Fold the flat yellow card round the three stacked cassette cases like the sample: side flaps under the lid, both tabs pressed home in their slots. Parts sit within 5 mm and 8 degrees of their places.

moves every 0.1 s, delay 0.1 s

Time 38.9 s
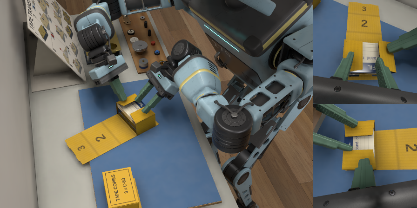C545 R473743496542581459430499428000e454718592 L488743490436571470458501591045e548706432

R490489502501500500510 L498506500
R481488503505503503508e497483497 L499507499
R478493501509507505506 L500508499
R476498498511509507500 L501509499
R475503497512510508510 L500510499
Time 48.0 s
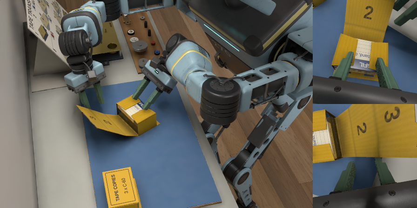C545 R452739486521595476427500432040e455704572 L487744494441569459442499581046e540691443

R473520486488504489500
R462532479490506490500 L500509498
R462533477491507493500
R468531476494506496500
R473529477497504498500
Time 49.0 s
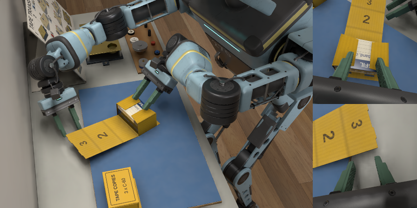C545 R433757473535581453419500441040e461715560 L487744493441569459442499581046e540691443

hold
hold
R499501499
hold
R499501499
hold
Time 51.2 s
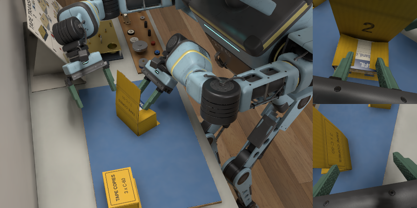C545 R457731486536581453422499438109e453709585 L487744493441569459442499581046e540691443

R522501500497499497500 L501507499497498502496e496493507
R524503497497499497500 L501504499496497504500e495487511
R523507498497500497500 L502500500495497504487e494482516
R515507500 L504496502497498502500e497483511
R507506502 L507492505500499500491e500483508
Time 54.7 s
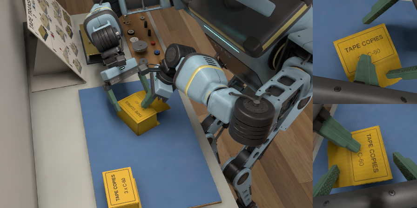C545 R481745493540577449421500438110e454720596 L491743491450587497495500600000e557690425

R500523499 L500499500
R499520500500500500489 L500499500500501500500
R498511499 L500497500
R498502498500500500482 L500496499
R498497498
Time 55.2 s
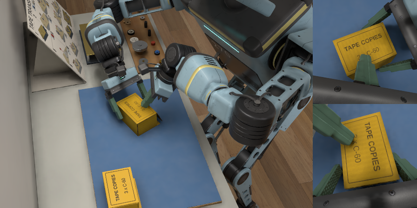C545 R481754493540577450421501438093e455725597 L491742491450587498496500600000e557690425

R498496498500500501491
Re499495500
R499499499
R499501499 L500503500
R499503500 L500506500
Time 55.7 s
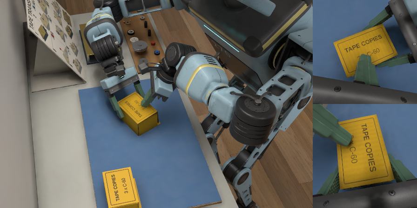C545 R480753492539577450421500438082e455723596 L491742491450587498496500600000e557690425

R499503500 L500506500
R500502500 L500505500
R500502500
hold
R500502500500500500493
L500505500
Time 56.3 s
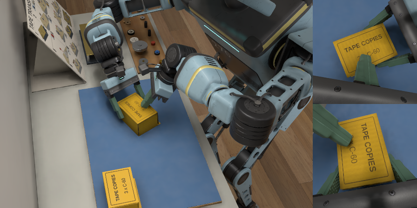C545 R480754492539577450421500438082e455724596 L491743491450586498496500600000e557690425

hold
R499501500500500500504
hold
hold
hold
R500500500
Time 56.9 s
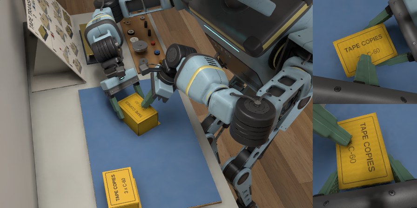C545 R480754492539577449421499438079e455724596 L491743491450587498496500600000e557690425

hold
hold
L499505500
R500501500 L499506500
L499507500
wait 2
R500501500500500499515 L501502500500500499510
R499500500500500499523 L505497500500500500511
R497495503 L509489500
R494488508500500500512 L511481501500500500538
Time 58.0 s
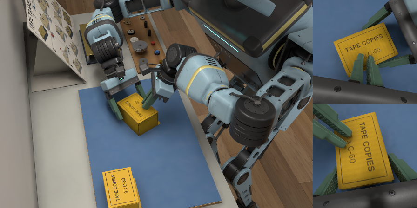C545 R480754493540577449421500438102e455724597 L492742491450586498496500600011e558689424

R490481513 L514475501e509483497
R487475517 L516472501500500500540e511480497
R485470520 L516472501500500500540e511482497
R484469521 L515474501500500500540e510484498
R486473519501500500500 L512480501500500499533
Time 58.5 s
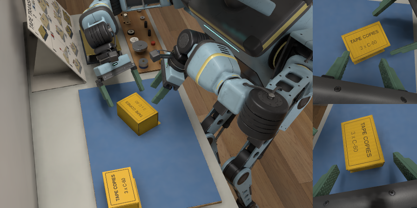C545 R474743500539576449421499438110e454718603 L499730491449586497496500600068e562682424

R488477515 L509483501500500499528
R491484511 L507488500
R494489507 L505492500
R497495503 L502496500
hold
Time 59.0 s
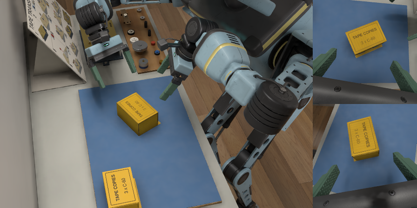C545 R469732507539577449421500438110e454713608 L504722491450587497496501600110e566677423

R500500500
L500500500
hold
hold
hold
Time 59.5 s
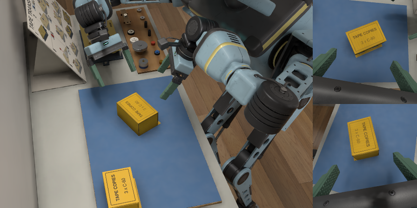C545 R468731508539577449421500438110e454713608 L504721491450587497496501600110e566677423

R500500500
hold
hold
hold
hold
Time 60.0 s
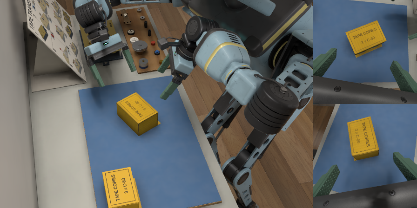C545 R468731508539577449421500438110e454713608 L504721491450587497496501600110e566677423

done
